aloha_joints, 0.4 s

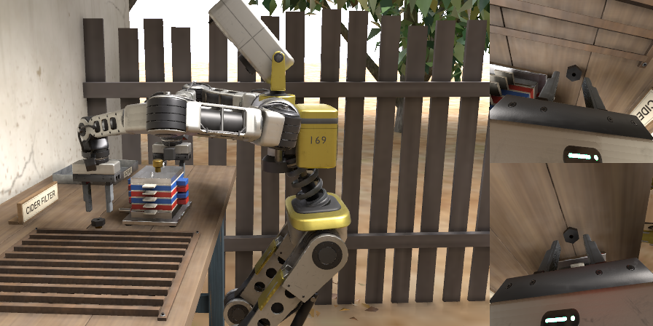R joints 97 35 -99 120 93 -83 1, 353 -98 58, 0 0 -100, -99 12 0, 44. L joints 102 32 -110 81 103 -78 -51, 516 170 58, -1 0 -100, 99 -13 -1, 44. Torso joints 339. Base. Camera 164 1500 461, -2 -98 -21, -100 2 0
[1.780, 0.556, -1.918, 1.421, 1.795, -1.370, -0.890, 0.40, 1.691, 0.619, -1.721, 2.092, 1.615, -1.457, 0.018, 0.40, 0.339, 0.000, 0.000, 0.000]

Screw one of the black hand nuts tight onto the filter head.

[1.774, 0.535, -1.917, 1.398, 1.788, -1.370, -0.890, 0.40, 1.690, 0.618, -1.721, 2.091, 1.615, -1.456, 0.018, 0.40, 0.339, 0.000, 0.000, 0.000]
